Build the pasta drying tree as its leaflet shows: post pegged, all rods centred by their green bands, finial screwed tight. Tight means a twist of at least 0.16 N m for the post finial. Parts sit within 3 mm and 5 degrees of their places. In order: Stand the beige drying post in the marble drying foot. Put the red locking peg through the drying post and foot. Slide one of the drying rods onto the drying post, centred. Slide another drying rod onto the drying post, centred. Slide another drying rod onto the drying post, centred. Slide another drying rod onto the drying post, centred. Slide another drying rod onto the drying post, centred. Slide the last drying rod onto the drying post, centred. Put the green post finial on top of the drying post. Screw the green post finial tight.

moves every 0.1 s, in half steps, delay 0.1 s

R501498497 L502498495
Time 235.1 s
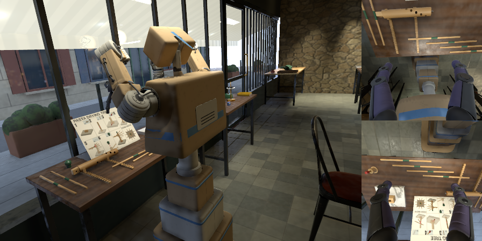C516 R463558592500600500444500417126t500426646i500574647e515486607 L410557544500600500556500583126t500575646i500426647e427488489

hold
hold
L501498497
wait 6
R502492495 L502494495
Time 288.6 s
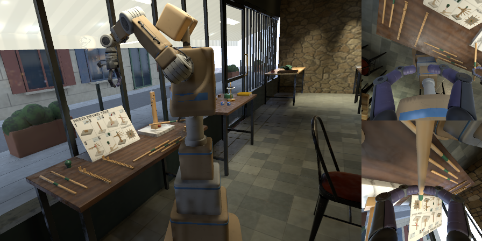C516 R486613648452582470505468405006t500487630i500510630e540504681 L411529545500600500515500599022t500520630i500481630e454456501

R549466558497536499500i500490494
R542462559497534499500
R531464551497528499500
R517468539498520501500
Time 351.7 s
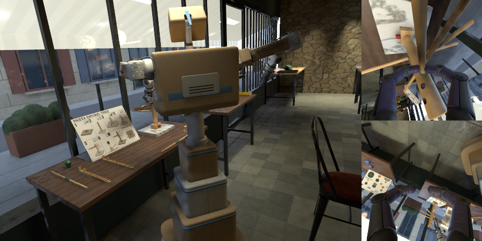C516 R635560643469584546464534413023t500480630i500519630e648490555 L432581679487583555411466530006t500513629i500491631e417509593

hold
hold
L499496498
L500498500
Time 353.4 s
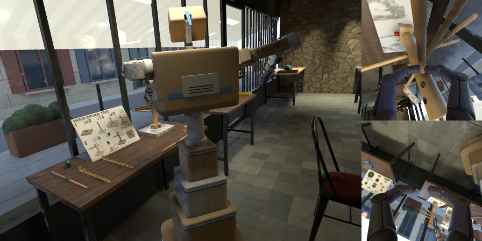C516 R635560643469584546464534413023t500480630i500519630e648490555 L433581681487582555411466530006t500513629i500490631e419509594

Lt500499500i500501500
Lt500502500i500498500
Lt500505500i500496500
Lt500509501i500490499
Lt500507500i500490499
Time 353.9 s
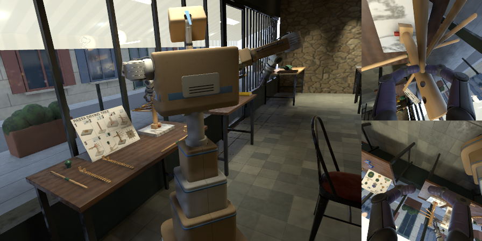C516 R635560643469584546464534413023t500480630i500519630e648490555 L433581681487582555411466530010t500515630i500489632e419509594

Lt500502500i500494499
hold
hold
hold
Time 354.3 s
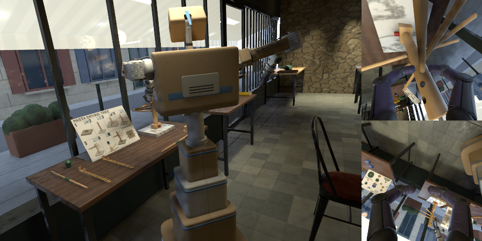C516 R635560643469584546464534413023t500480630i500519630e648490555 L433581681487582555411466530024t500521630i500480631e419509594

hold
hold
L497486486
L494474473e479478491
L491462455
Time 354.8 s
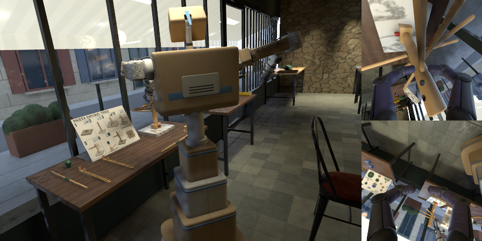C516 R635560643469584546464534413023t500480630i500519630e648490555 L433579679487582555411466530023t500520630i500480631e418508594

L485452440
L469450425
L457458416
L449460414
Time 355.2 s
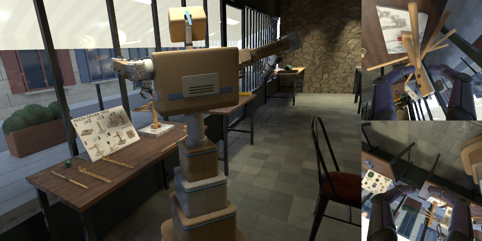C516 R635560643469584546464534413023t500480630i500519630e648490555 L428569666487582556411465530023t500520630i500480631e406502587

L443464415
L437470416
L432476419
L428486421497494499500e446492425
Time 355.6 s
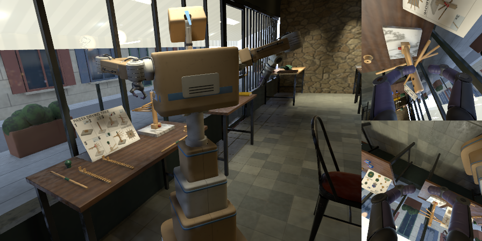C516 R635560643469584546464534413023t500480630i500519630e648490555 L415563647487582556411465530023t500520630i500480631e390498573

L425494423498488497500e451498422
L420504428497480495500e458508425
L421512432498474492500e467510429
L422522434500470491500e473516432
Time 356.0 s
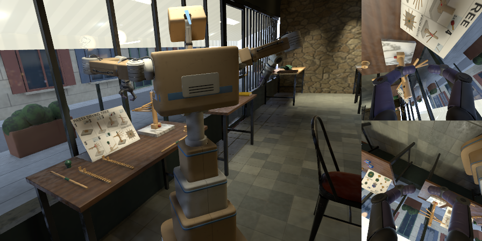C516 R635560643469584546464534413023t500480630i500519630e648490556 L399562631483583554407468520023t500520630i500480631e378498555

L424528435500466491500
L430536436500464491500
L433540439500466491500
L436546435501466490500
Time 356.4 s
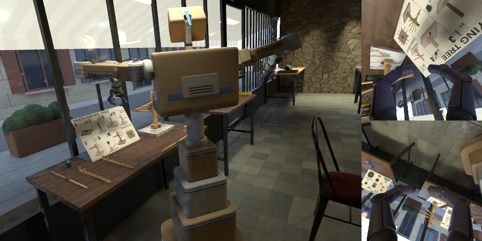C516 R635560643469584546464534413023t500480630i500519630e648490556 L382570618476584549403475495023t500520630i500480631e373503540

L442548434501466490500
L444552428502466492500
L448552428502468492500
L452554424502468492500
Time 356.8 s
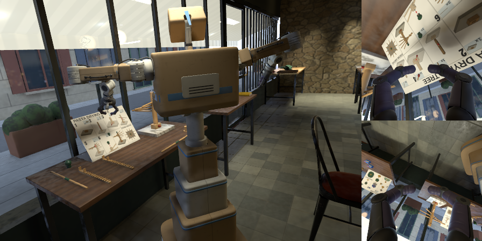C516 R635560643469584546464534413023t500480630i500519630e648490556 L369581603471586543406483470023t500520630i500480631e371508526

L456552422503470494500
L459552420503472494500
L462554416503474494500
L465554414504476495500
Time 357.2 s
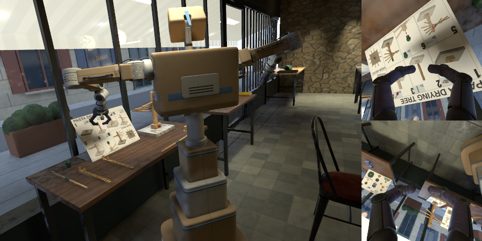C516 R635560643469584546464534413023t500480630i500519630e648490556 L360593586466587537414489450023t500520630i500480631e373511512

L469550412504478495500
L472548410504478495500
L474548409504480495500
L478546412503482496500
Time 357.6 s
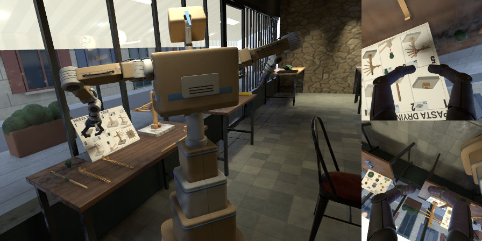C516 R635560643469584546464534413023t500480630i500519630e648490556 L352607564463587533425494434023t500520630i500480631e377511496

Re501500502 L479546406503484496500e520496461
L482544407503486498500e516494471
L482544407503486498500e506486490
L484542406503486496500e498486508
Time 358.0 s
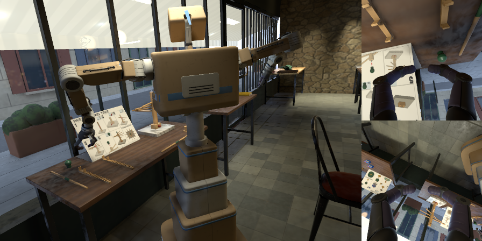C516 R635560643469584546464534413023t500480630i500519630e648490556 L348616546462587530433496426023t500520630i500480631e380510491

L485540408503488498500e490492524
L488540406502488499500e487504530
L488538406502490499500e483518535
L489538403502490499500e481534540
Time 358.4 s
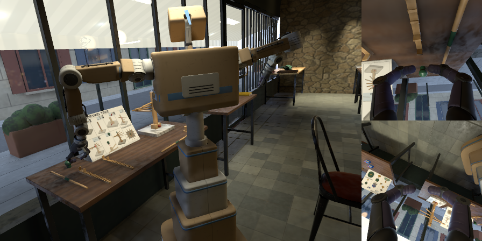C516 R635559643469584546464534413023t500480630i500519630e648490556 L345626525461588528440498420023t500520630i500480631e378508495

L491536406502490499500
L494528423502492499500
L496518447
L500510472501498502500
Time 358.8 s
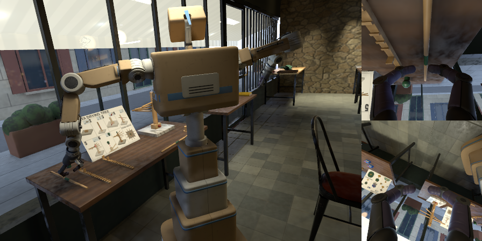C516 R635559642469584546464534413023t500480630i500519630e648490556 L343633505461588526444500417023t500520630i500480631e375519504

hold
hold
L500498500500500500500
hold
hold
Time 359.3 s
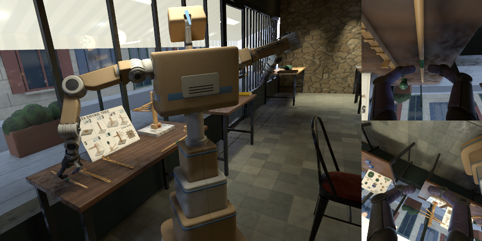C516 R635559642469584546464534413023t500480630i500519630e648490556 L343634504460588527445500417023t500520630i500480631e375521504

hold
hold
L499498503
L500498504
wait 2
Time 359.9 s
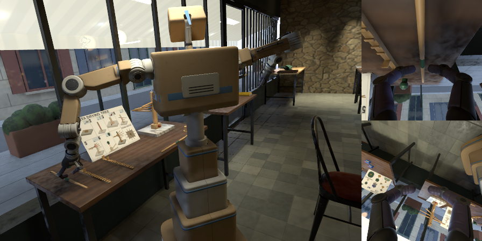C516 R635559642469584546464534413023t500480630i500519630e648490556 L343634505460588527445500417023t500520630i500480631e375521504

L498518501
L497538502
L498540501e508546509
L499530498e509532500
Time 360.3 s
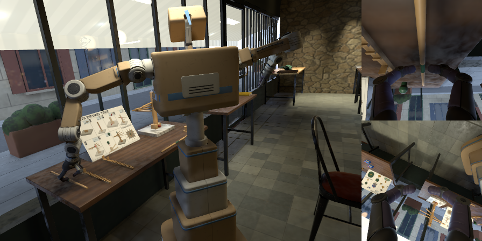C516 R635560643469584546464534413023t500480630i500519630e648491556 L342640506460588527445501417023t500520630i500480631e376528507

L501524497e509526500
L500520500
L500510500
hold
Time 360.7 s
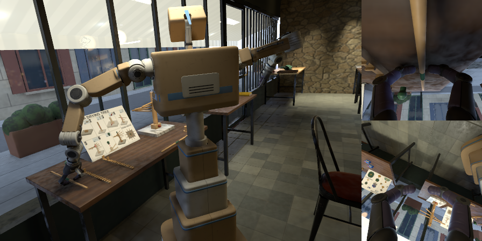C516 R635560642469584546464534413023t500480630i500519630e648490556 L342644505460588527445500417022t500519629i500481630e378532507

Lt500499500i500501500
Lt500497500i500504499
Lt500495498i500509497
L503506501t500491496i500515493
Lt500488494i500518490
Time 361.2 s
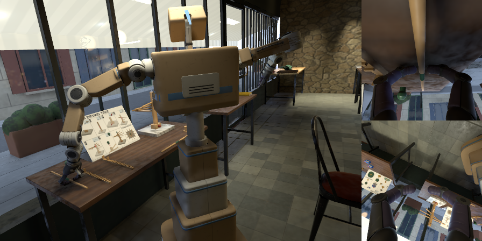C516 R635560643469584546464534413023t500480630i500519630e648490556 L342644505460588526445500417017t500517628i500484628e378532507

Lt500489496i500515492
hold
L501502502t500489496i500516492
Lt500488495i500517491
L501502502
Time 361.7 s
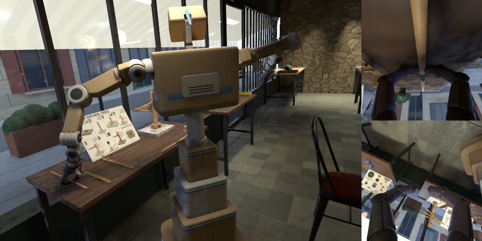C516 R635560642469584546464534413023t500480630i500519630e648490556 L342644505460588526445500416007t500513627i500489627e378533507

L501490502t500488494
L503474501499502498500i500518489e492466486
L510444497500508500500t500488494i500518489e491436475
L519420494500514500500t500492496i500513492e491418473
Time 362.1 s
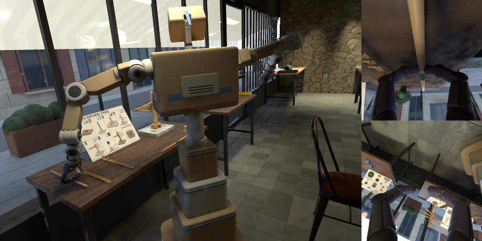C516 R635559643470584546464534413023t500480630i500519630e648491556 L343640505460588527444500417007t500512628i500489629e377529505

L533408497498520501500t500494497i500511494
L549408505499526503500t500493496i500513493
L554422515503532501500t500491495i500515491
L557438523503536496500t500490494i500517489
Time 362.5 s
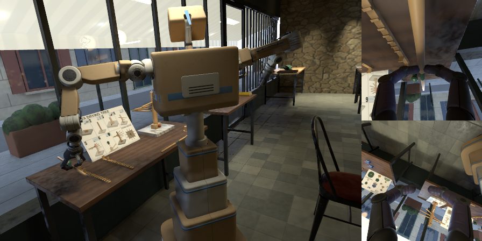C516 R635560642470584546464535413023t500480630i500519630e648490556 L353620506465588533429498430007t500512629i500489630e376507500

L560454533503538496500t500488492i500519487
L561466539504538495500t500487491i500520485
L564476549506536494500
L566484557505536493500t500486491i500522485
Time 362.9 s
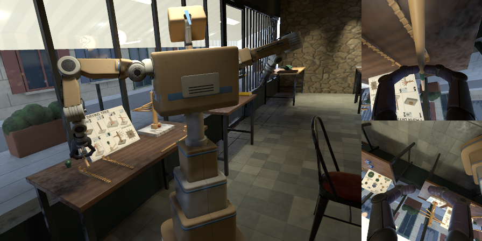C516 R635559642470584546464535413023t500480630i500519630e648490556 L365613513476588541414501449006t500512629i500489630e377500499

L571492565505536493500
L571498568505534493500
L572502574504532491500
L571506577503530489500
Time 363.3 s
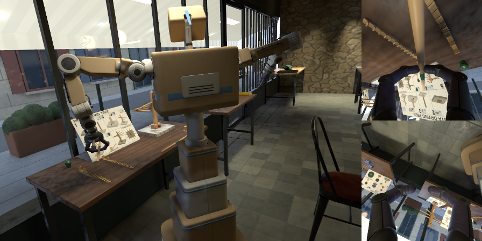C516 R635559642470584546464534413023t500480630i500519630e648490556 L381612528492587548404506473006t500511629i500489630e377497500

L569508578503528489500
L567508579502526492500
L566508580502522492500
L565506583501520490500
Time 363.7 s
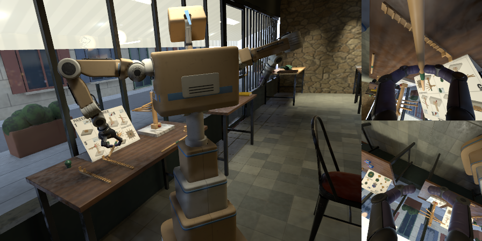C516 R635560643470584546464534413023t500480630i500519630e648490556 L396614546508586550401513493006t500511629i500489630e376500501

L562506582501518490500
L563504584501516490500
L563500584500512491500
L560498583500510491500
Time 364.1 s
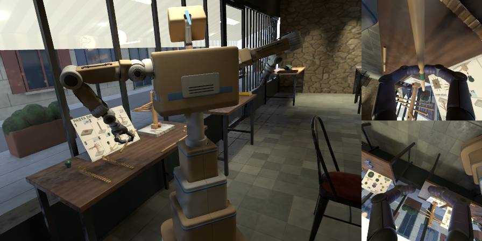C516 R635560643469584546464534413023t500480630i500519630e648490556 L411616564520585549402520506006t500511629i500489630e374509504

L560494586500508491500t500488492i500520486
L560488586500504491500t500487491i500521484
L559482584500502491500
L556476583498500492500t500490494i500517489
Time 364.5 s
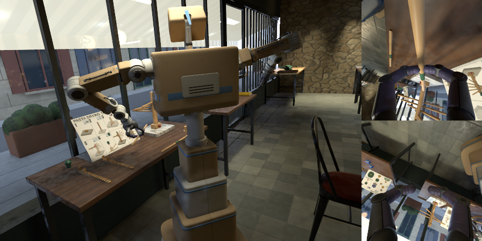C516 R635560643470584546464534413023t500480630i500519630e648490556 L424614583528583548404527510005t500511629i500489630e374523512

L554466584498494492500t500492495i500513491
L551458579499490494500t500493496i500512492e512538583
L549448575498486497500t500494497i500510494
L546438573499482498500t500493496i500511493
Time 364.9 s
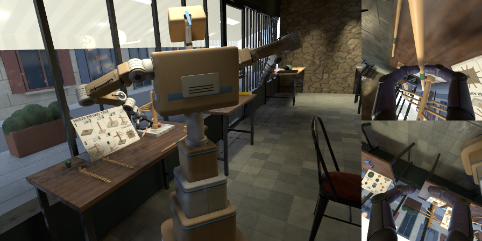C516 R635560643470584546464534413023t500480630i500519630e648490556 L437607602530582549405532505006t500511629i500489630e376534527

L540430567499482498500t500492495i500513492
L536424560496482497500t500490494i500515490
L531416556496482497500t500489493i500517488e531454616
L525414548499482498500t500487492i500519487e527432602
